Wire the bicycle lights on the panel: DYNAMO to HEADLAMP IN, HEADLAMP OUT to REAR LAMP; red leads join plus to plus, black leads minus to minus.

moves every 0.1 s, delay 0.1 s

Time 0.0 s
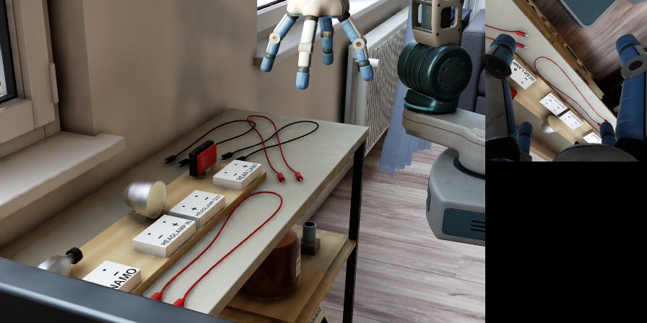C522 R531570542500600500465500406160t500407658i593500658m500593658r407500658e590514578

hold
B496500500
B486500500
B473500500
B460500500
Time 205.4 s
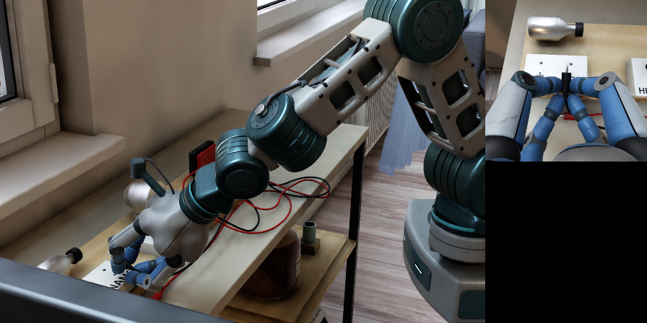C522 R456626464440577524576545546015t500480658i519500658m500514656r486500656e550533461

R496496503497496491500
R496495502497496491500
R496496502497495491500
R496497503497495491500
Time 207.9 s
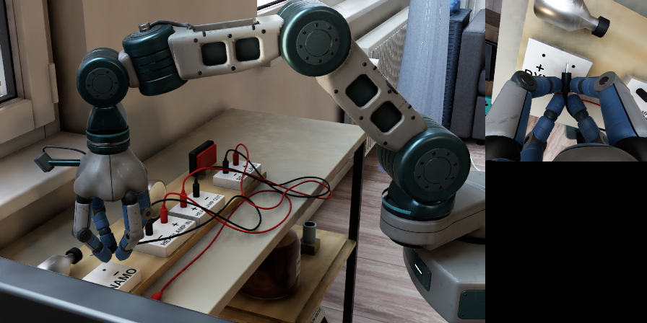C522 R450620467500600500575500566015t500480658i519500658m500514656r486500656e520543478

hold
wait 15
Re501505495
Re502509491
R500500499e503512489
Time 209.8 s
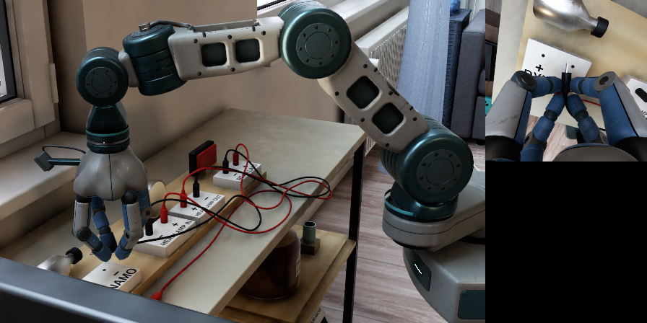C522 R450620468500600500575500566015t500480658i519500658m500514656r486500656e521545476

Re502514490
Re502515491
Re502517491
Re501518492
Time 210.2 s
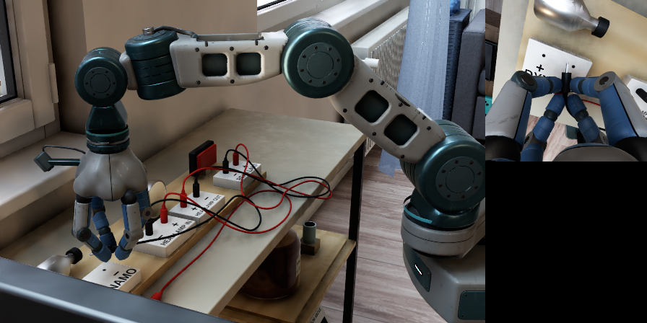C522 R450620468500600500575500566015t500480658i519500658m500514656r486500656e522550474

Re501521493
Re500521494
hold
R501501502500501496500
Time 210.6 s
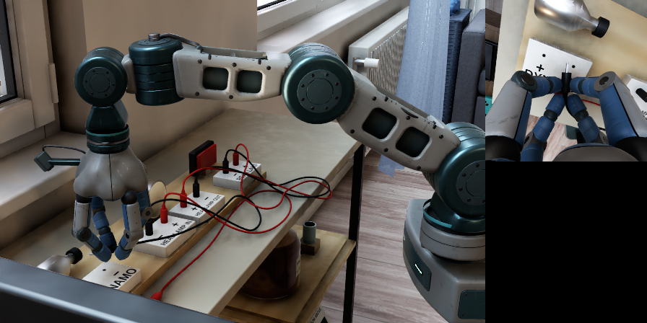C522 R450620467500600500575500566015t500480658i519500658m500514656r486500656e522559471

R503502504500501489500e476532502
R505504505499500483500
R507506503498500481500
R505506505499500485500e473505512
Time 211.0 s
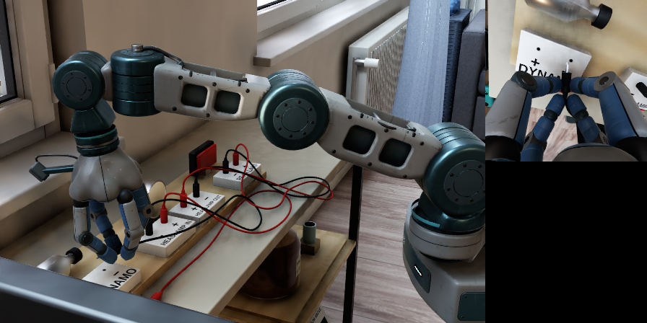C522 R452621469520598499574486566015t500480658i519500658m500514656r486500656e510569473

R502512504t500505498i493500497m500498499r502500499e487502506
R501513500r501500499e497502500
R500510500i494500497m500499499
R498504502500500501500
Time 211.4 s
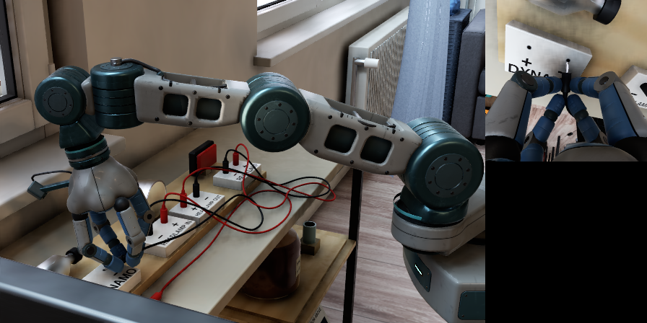C522 R453626470526596499573481566014t500480658i519500658m500514656r486500656e507570474

R496500501500500503500m500499500
R495498500500500505500
R494497501500500507500
R493498502500500507500
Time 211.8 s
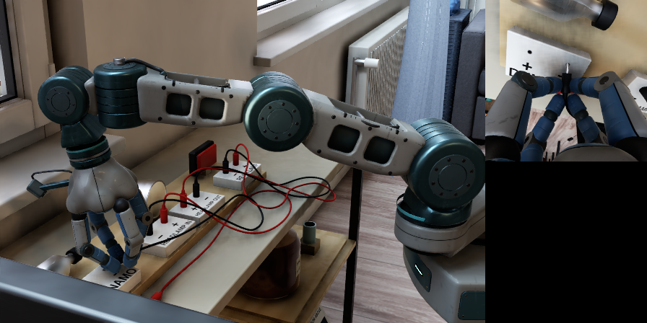C522 R451625470520598498574486566013t500481658i519500658m500513656r486500655e509569474

R494498501501500506500
R493500501501500506500
R492500501501500507500
R492501501500500507500i493500497m500499499
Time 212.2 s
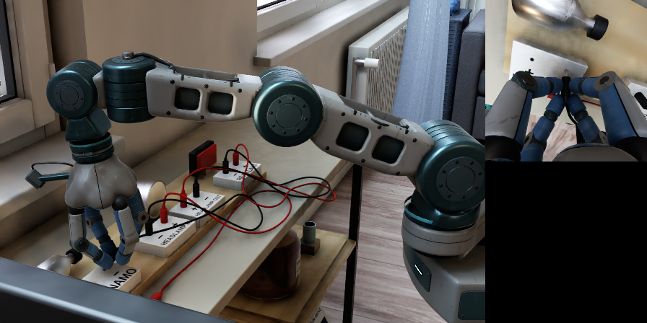C522 R449625470512599499575491566013t500481657i518500657m500513656r487500655e512567473

R493501501500500506500t500504498m500498499r502500499
R493502501501500506500i493500497
R493502501501500506500
R495502500500500505500t500503499
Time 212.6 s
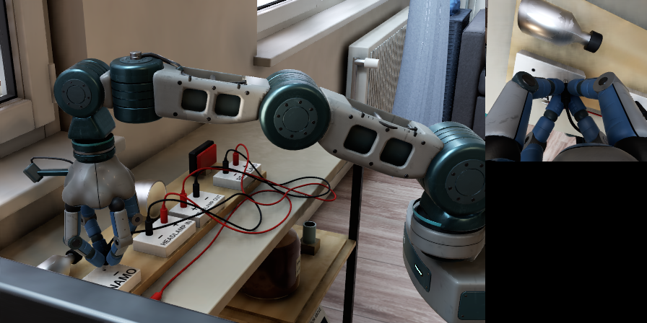C522 R445625471502600500575498566011t500483656i515500656m500513656r486500655e515568471

hold
hold
hold
hold
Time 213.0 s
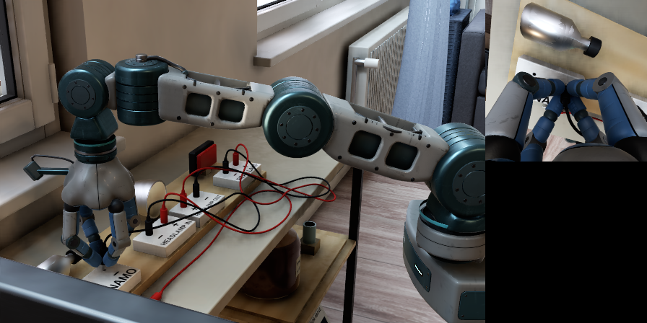C522 R444625471500600500575500566010t500484656i515500656m500513656r486500655e515570471

hold
R499502501t500503499i494500498m500495498r505500498
R499503502t500507496i488500494m500489494r511500494
R499505501t500510495i484500492m500485492r515500492
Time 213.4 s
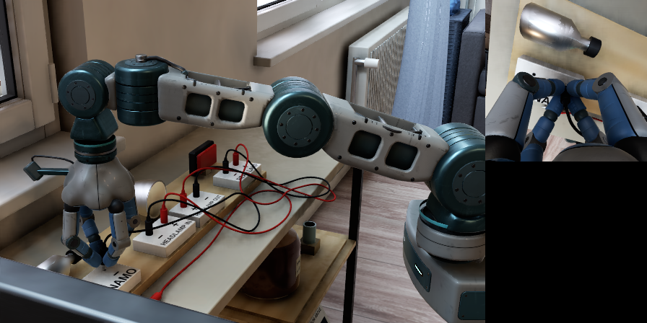C522 R444625471500600500575500566009t500484656i514500656m500513655r487500655e515570471

R500508500t500510495i484500491r515500492
R500509500m500486492
R500510500
R500510500
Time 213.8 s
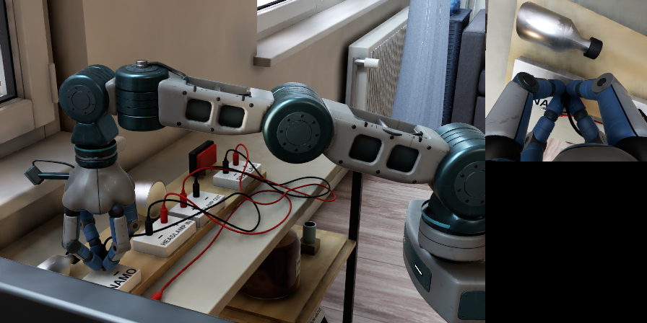C522 R444627471500600500575501566008t500485656i513500656m500512655r487500655e515572471

R499512500
hold
hold
R500507501
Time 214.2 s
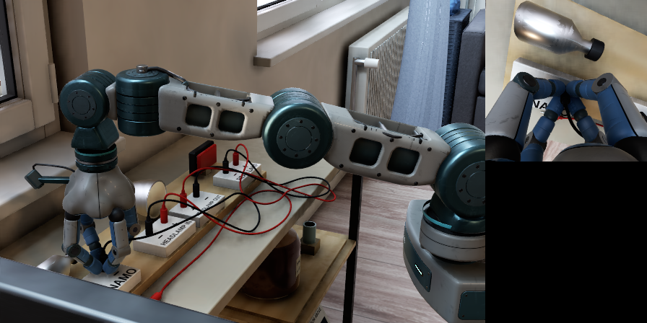C522 R444629471499600500575501566007t500485656i513500655m500511655r487500655e515574470

hold
R500506501
R500502501
R500498501r514500492
R500497500t500506497i490500494m500492495r509500495
Rt500499500i500500499m500502500r500500499
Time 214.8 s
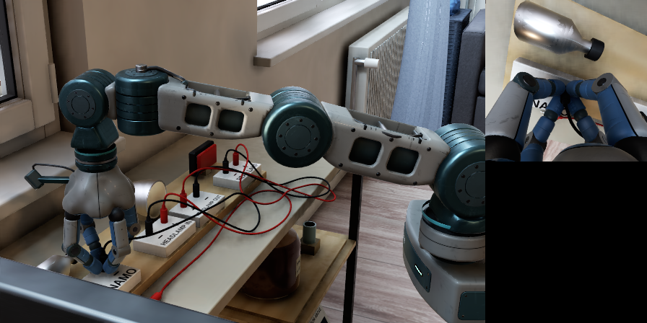C522 R444629471500600500575500566008t500485656i513500656m500511655r487500655e515573471

R500497501t500495501i507500501m500508502r493500502
Rt500495502i507500502m500509503r492500503
Rt500495501i507500502m500509502r492500502
Rt500498500i503500501m500505501r496500501
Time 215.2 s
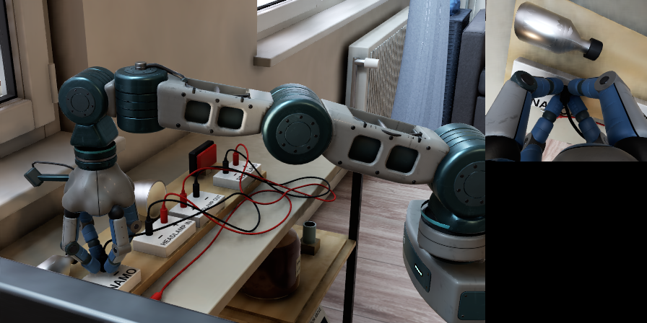C522 R444628472500600500575500566020t500480657i519500657m500519657r481500657e515572471

R500499499t500496500i504500500m500505500r496500500
R500495499i503500500m500503500
R501489500
R502482500
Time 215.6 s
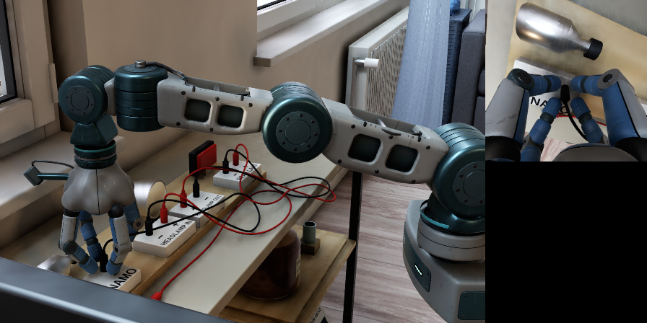C522 R444626471500600500575500566029t500476657i523500657m500524657r476500657e515570471

R503476499
R504473498
R506473498500498500500
R511474497500489500500
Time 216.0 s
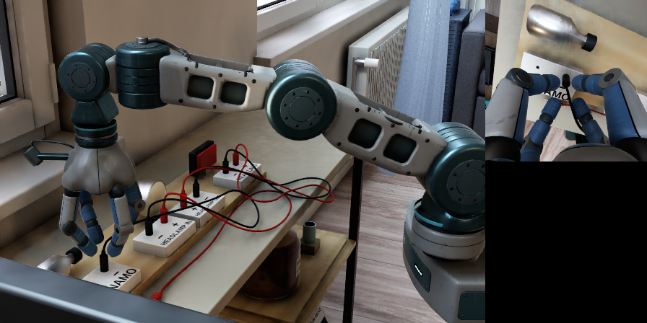C522 R446616471500600500575500566030t500476658i524500657m500524657r476500657e517560472

R517477496500478500500t500506500i494500500m500494500r506500500
R523486495500470500500t500512500i488500500m500488500r512500500
R526497494500465500500t500510500i491500500m500491500r509500500e527476500
R526507494500463499500t500504498i494500497m500494497r507500497e527473500
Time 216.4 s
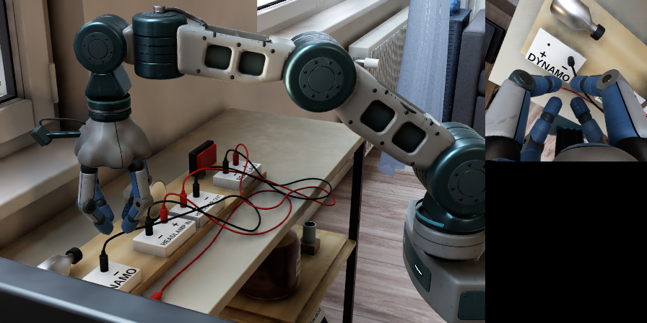C522 R453609469499600500548500588015t500483658i517500658m500518658r483500658e527550471

R524512496500463499500t500503500i497500500m500496500r504500500
R521519495500462500500t500504498i494500497m500494497r506500497
R518522496500464500500t500509496i488500494m500488494r512500494
R512525498500469500500t500501500i499500501m500499501r500500501
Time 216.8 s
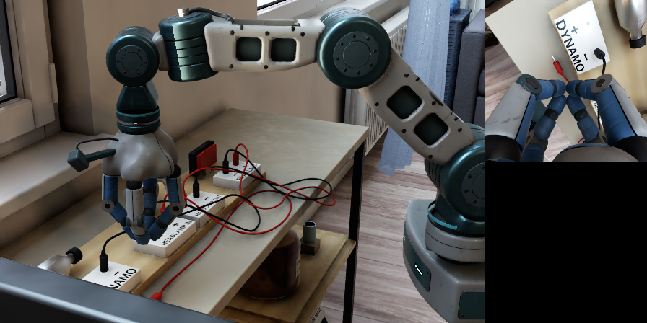C522 R463615466500600500495500600005t500488657i512500656m500512656r488500656e536544470

R506524499500476500500t500501500i499500500m500498500r502500500
R503516499500487500500
Rt500499500i501500500m500501500r499500500
Rt500502499i496500498m500496498r504500498
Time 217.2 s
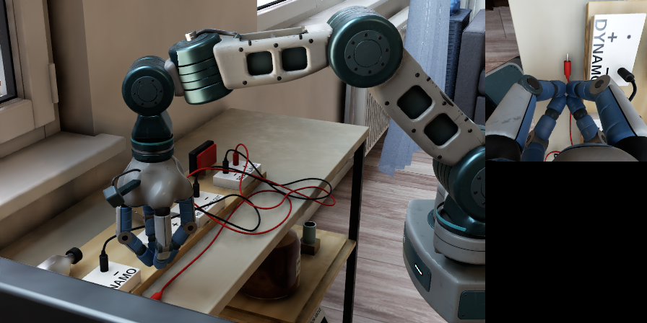C522 R466623466500600500467500594005t500488657i512500657m500512657r488500657e537545469

Rr504500498
R499502499t500506497i491500495m500491495r509500495
R496517495t500502499i497500499m500496499r503500499
R493531490m500497499r503500499
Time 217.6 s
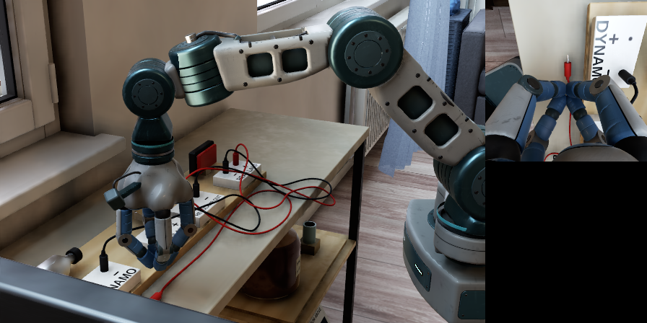C522 R465626465500600500467500594004t500489656i511500656m500511656r489500656e536546469

R494531492
R497521497
R500512500
R500508500
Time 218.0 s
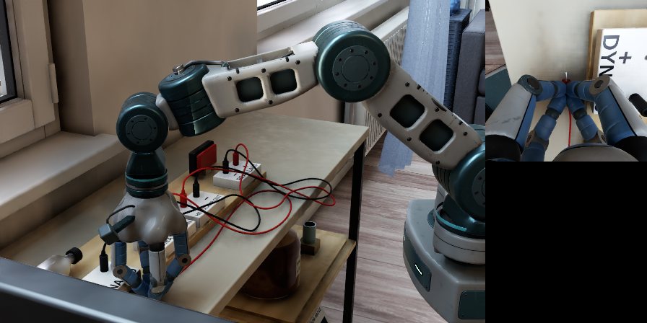C522 R463636463500600500467500594005t500488657i512500657m500512657r489500657e532549468

R501506500
hold
Rt500503499i495500498m500495498r505500498
Ri495500497m500494497r506500497
R500505500500500499500
R500504500
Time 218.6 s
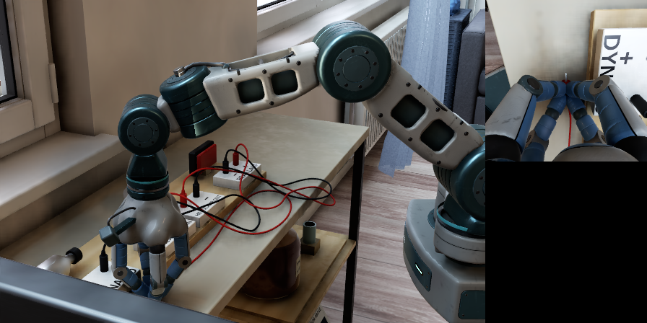C522 R463636463499600500467500594005t500488657i511500656m500512657r489500657e532550468

R501503500
R506502498
R511502495
R514502493
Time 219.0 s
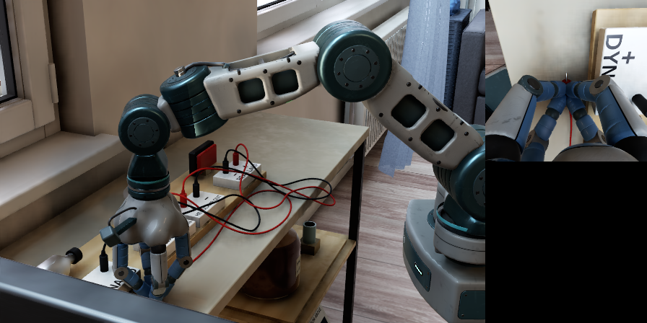C522 R465635462500600500467500594004t500488657i511500656m500511656r489500657e534549467

R513503494t500503498i495500498
R500500500500500500500
R495500502
hold
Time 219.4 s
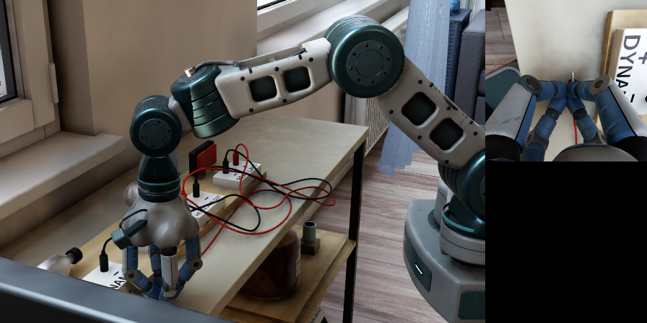C522 R466635461499600500467500594004t500488656i511500656m500511656r489500657e535548467

hold
hold
R500500501
R500495500t500502499i496500498m500496498r504500498
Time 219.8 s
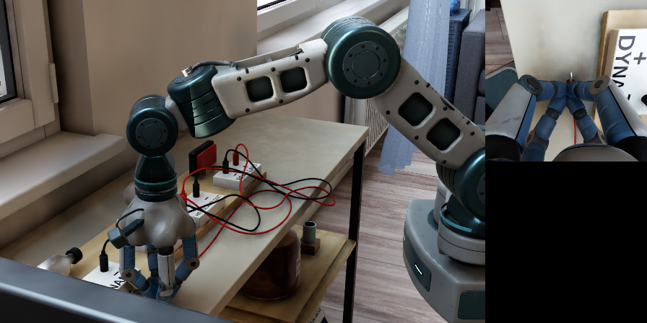C522 R467635461499600500467500594004t500488656i511500656m500511656r489500657e535548467

R501489502t500498500i502500499m500501499r498500499
R508485510t500489501i511500501m500511501r489500501
R515483518500501499500t500488501i513500501m500512501r487500501
R514479517
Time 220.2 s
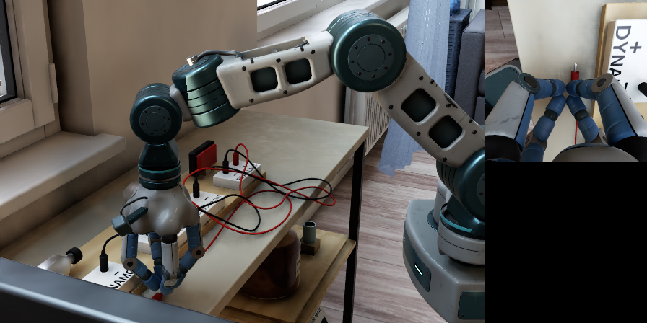C522 R470630465500600500467500595020t500480657i519500657m500519657r481500657e539544468

R508476511
R503484505
R501494502m500501500
hold
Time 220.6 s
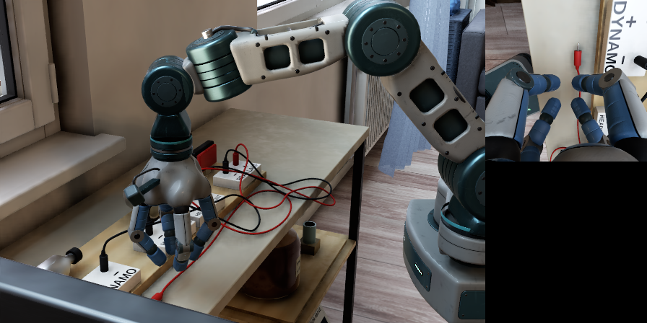C522 R472623468500600500468500595029t500476658i524500657m500524658r476500658e542541470

hold
R504503504500499500500t500494500i506500500m500506500r494500500
R508505508t500482500i518500500m500518500r482500500
R506504506t500472500i529500500m500529500r471500500
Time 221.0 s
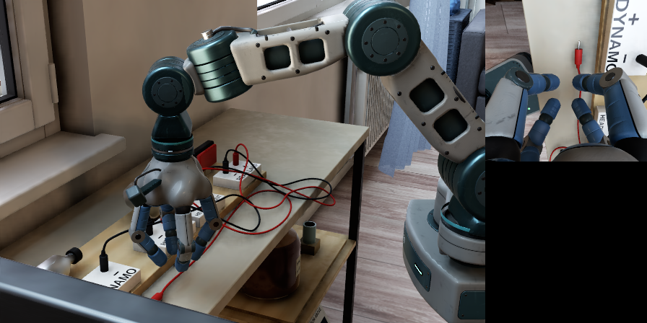C522 R473624470500600500467500594041t500469658i530500657m500529658r470500658e543540470

R502501502t500473500i528500500m500529500r472500500
hold
hold
hold
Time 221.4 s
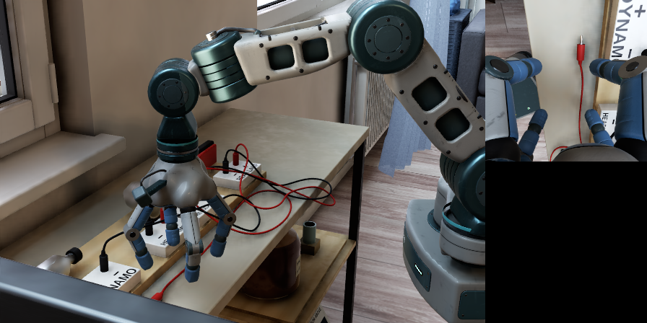C522 R474624470500600500467500594095t500443658i556500658m500557658r444500658e543540470

Rm500501500
R500500502 B500500501
B500500503
R499500502500501500500 B500500505
R499500502 B500500507
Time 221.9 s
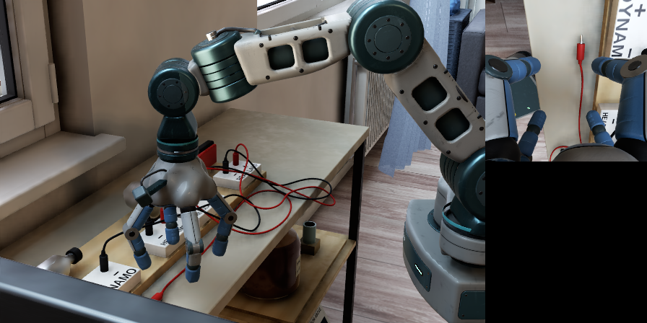C522 R474624470500600500467500594096t500442658i557500657m500558658r443500658e543540470

R498500504500501500500 B500500508
R498500506 B499500510
R497500508500502500500 B499500511
R497500510500502500500 B500500513
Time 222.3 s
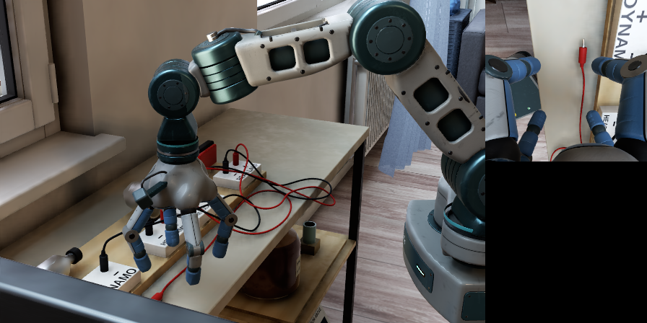C522 R475625468500600500465500594096t500442658i557500657m500558658r443500658e544540469

R496500511500502500500 B500500514
R496500512500502500500 B499500515
R496500514500503500500 B499500517
R495500516500504500500 B499500518
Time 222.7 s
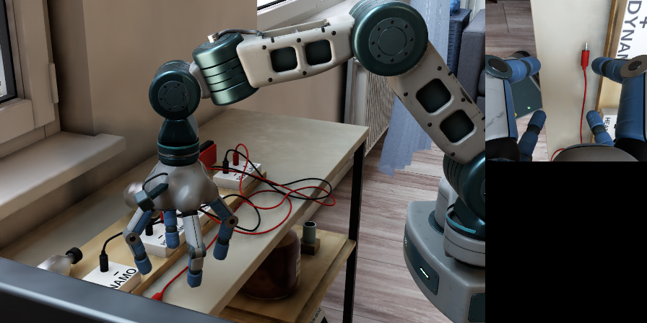C522 R475624467500600500465500594096t500442658i557500657m500558658r443500658e544541468

R495500516500504500500 B499500519
R495500517500503500500 B499500520
R493500519500503500500 B499500521
R493500520500504500500e493504508 B499500521
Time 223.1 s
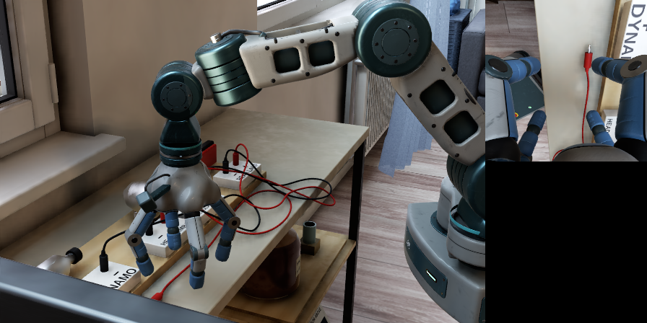C522 R476625466500600500464500593096t500442658i557500657m500558658r443500658e545541467

R493500521500505500500e495505508 B500500522
R493500521500505500500 B500500523
R492500522500504500500 B499500524
R492500523500504500500 B499500524
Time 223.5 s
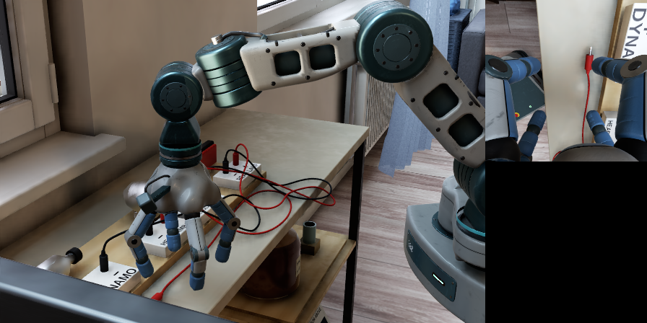C522 R475625465501600500464501593096t500442658i557500657m500558658r443500658e545542466

R492500523500505501500 B499500524
R491500524500505500500 B499500524
R492499525500505500500 B499500524
R492500524500505500500 B499500524
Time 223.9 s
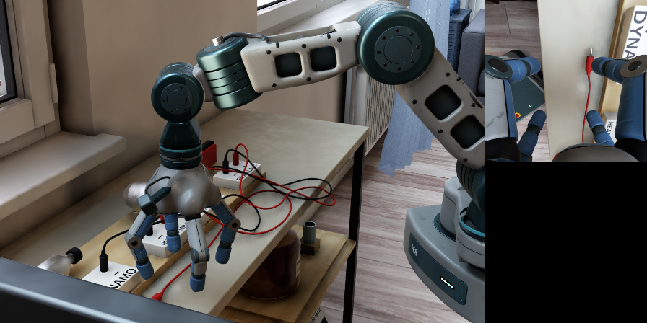C522 R476624465500600499463501593096t500442658i558500657m500558658r443500658e546543465

R492500523500505500500 B499500524
R492500524500505500500 B499500523
R492500524501505500500 B499500523
R492500524501505500500 B499500522
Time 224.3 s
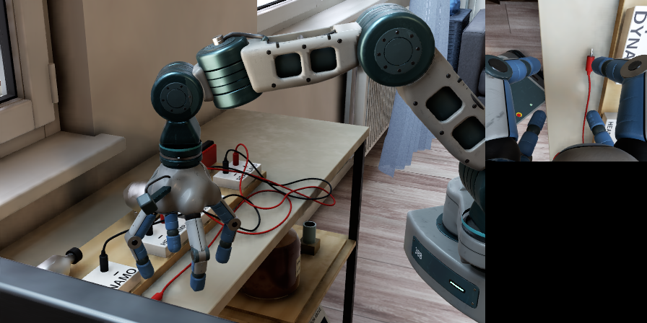C522 R476625465501600499464501593096t500442658i558500657m500558658r443500658e546543465

R492500522500504500500 B499500522
R492500523500505500500 B499500520
R492500522500505500500 B499500519
R493500521500504501500e494504509 B499500519
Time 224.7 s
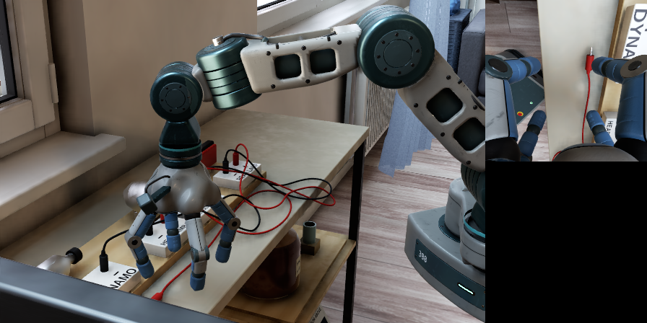C522 R476624465501600500464500593096t500442658i558500657m500558658r443500658e546544465

R494500520500504501500e495505508 B499500518
R494500518500504500500 B500500516
R494500517500504500500 B500500515
R494501517500503500500 B499500514
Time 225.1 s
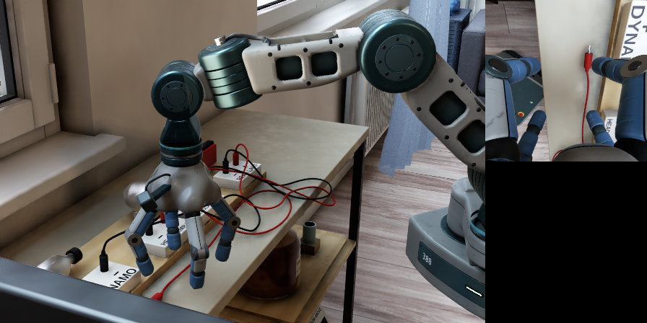C522 R475625466500600500465500594097t500442658i558500657m500558658r443500658e546545465

R496499516500503500500 B499500512
R495499515500503500500 B500500510
R495500512500503500500 B500500509
R497500510 B500500508
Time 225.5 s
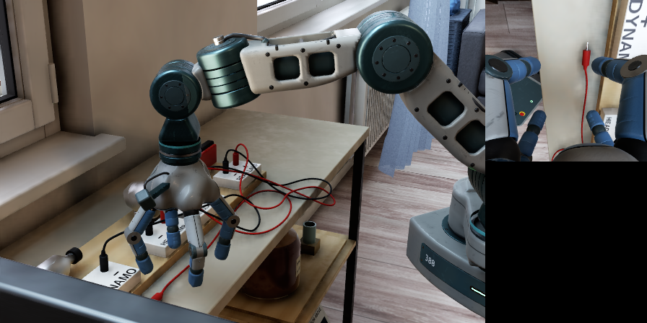C522 R475624468500600499465501594097t500442658i558500657m500558658r443500658e545546465

R498500509500502500500 B500500506
R497500508 B500500504
R498500507500501500500
R499500505
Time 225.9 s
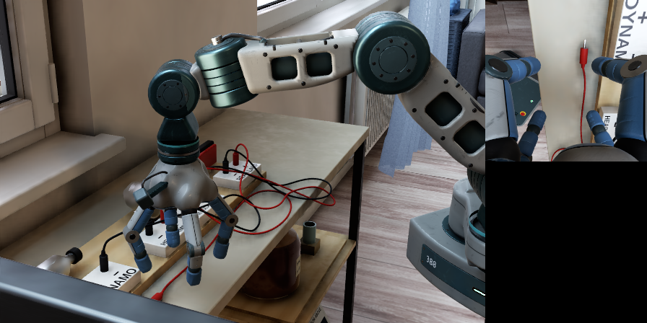C522 R474624469500600499466501594097t500442658i558500657m500558658r443500658e545546466

R499500505500501500500 B500500501
R500500505 B501500503
R501500505500501500500 B502500505
R502500505 B503500508
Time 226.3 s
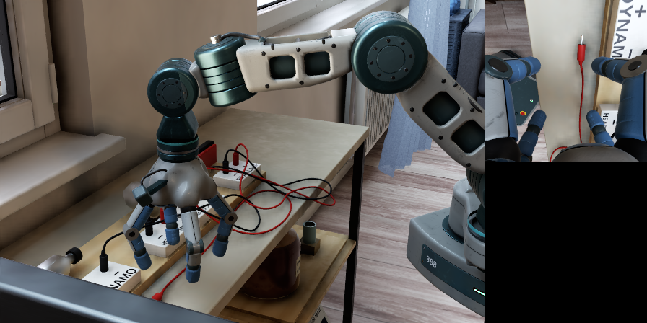C522 R474624470500600499467501594097t500442658i558500657m500558658r443500658e545546466

R502500506501501500500 B504500509
R502500509 B505500511
R502500512500502500500 B506500513
R503500514500503500500 B506500515
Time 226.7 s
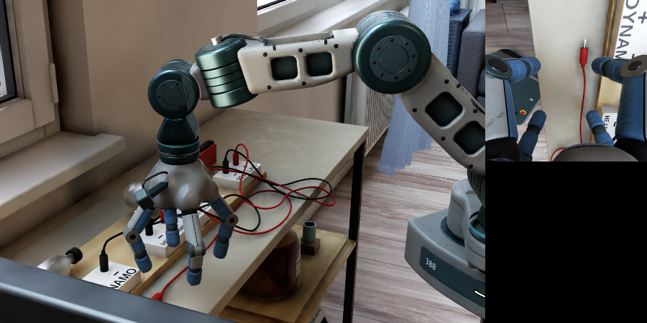C522 R475625468500600500465500594097t500442658i558500657m500558658r443500658e545545464

R503500516500503500500 B507500516
R503500518500503500500 B508500517
R502500521500503500500 B508500518
R502500522500503500500 B508500519
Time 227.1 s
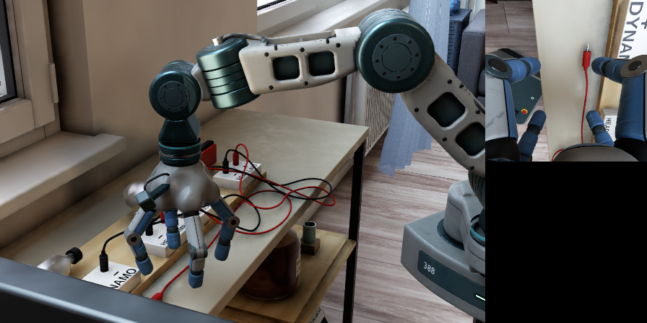C522 R475625467500600500465500594097t500442658i558500657m500558658r443500658e545544461

R503499523500504500500 B509500521
R502500524500504500500 B510500522
R502500525500504500500 B510500523
R503500527500504500500 B510500523
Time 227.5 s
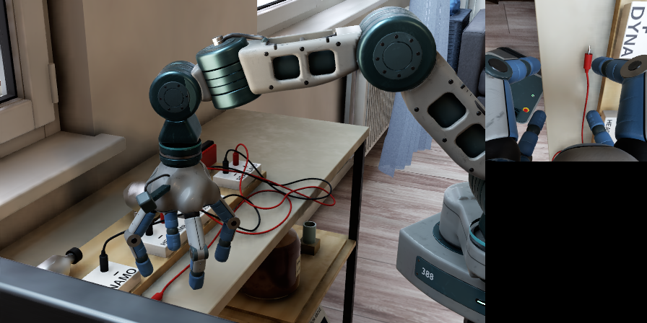C522 R475624465500600499464500593097t500442658i558500657m500558658r443500658e545543459

R503500528500504500500e500501510 B510500523
R502500528500505500500e499503512 B510500524
R502500529501505500500 B511500524
R502500529501505500500 B511500524
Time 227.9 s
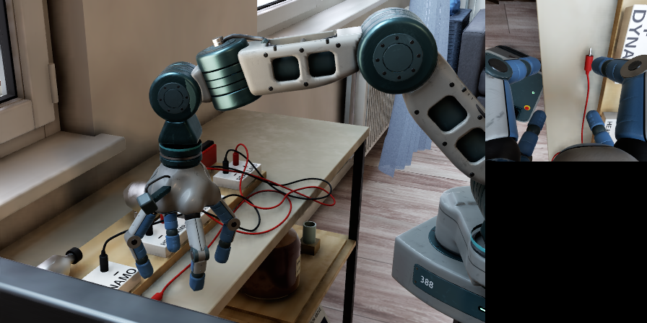C522 R475624465500600499463501593097t500442658i558500657m500558658r443500658e545543456

R502500529500505499500 B510500524
R502499530500505500500 B510500523
R502500529500505500500 B510500522
R501501528500504500500 B510500522
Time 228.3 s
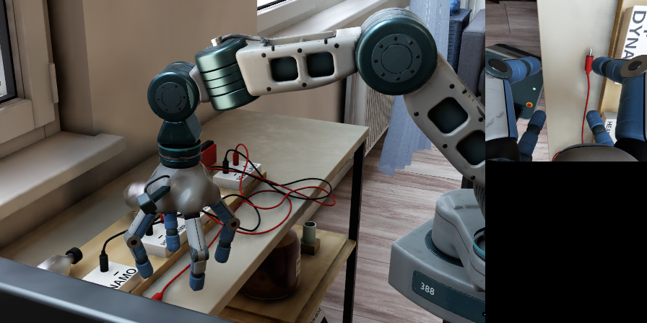C522 R475624465500600500463500593097t500442658i558500657m500558658r443500658e544543454

R501500528500504500500 B509500522
R501499526500504500500 B509500520
R501499525501505500500 B509500519
R501500524501505500500 B508500518
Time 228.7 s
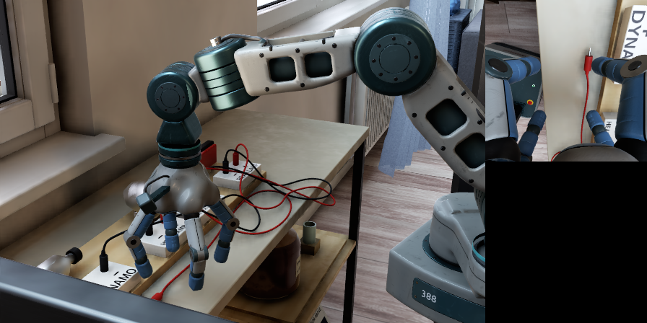C522 R475624465500600499463501593097t500442658i558500657m500558658r443500658e544543452

R501500522500504500500 B507500516
R501500521500503500500 B506500514
R500500520500503500500 B506500513
R500500518500503500500 B505500512
